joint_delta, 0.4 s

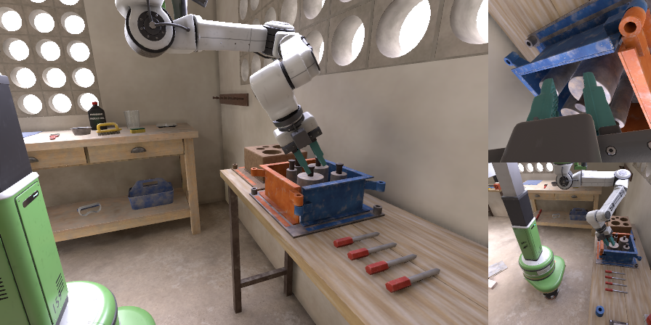R joints -6 92 111 121 -51 -87 -12, 671 -256 163, 54 0 -84, -79 35 -50, 31. Torso joints 497. Base. Camera 304 -742 335, 34 90 -27, 93 -36 -3

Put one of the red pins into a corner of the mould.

R700527605408533481746500 T503
